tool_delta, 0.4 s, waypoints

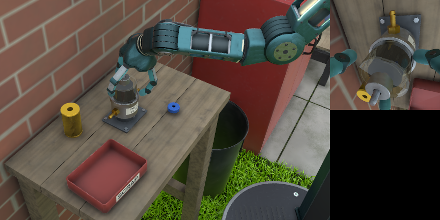R -75 730 849, -35 94 4, 37 17 -91, 89, tips 0 -53 153, 46 26 152, -46 26 153. Camera 1676, 3 70 72, 100 -5 0

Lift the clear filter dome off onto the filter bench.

R500500500500500499477t500510500i491495500m509495500
